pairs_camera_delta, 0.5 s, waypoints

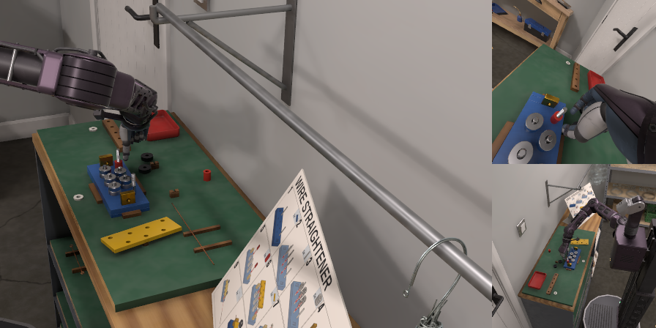R -272 -27 1626, -16 88 45, -12 -47 87, 12, tips 13 22 104, 13 56 105, 6 37 57, -8 36 50, -18 34 45. Base. Camera 841, 3 -88 -47

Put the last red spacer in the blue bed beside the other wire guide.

position x=+112 y=+4 z=-5 rotation rx=-1.3 ry=+38.1 rz=+21.1 grip=+2 thumb thumb_x=+0 thumb_y=-1 thumb_z=+0 index index_x=+0 index_y=+0 index_z=+0 middle middle_x=+0 middle_y=+0 middle_z=+4 ring ring_x=+0 ring_y=-2 ring_z=+5 little little_x=+0 little_y=-1 little_z=+3 | base forward=+0 left=+0 turn_left=+0.0
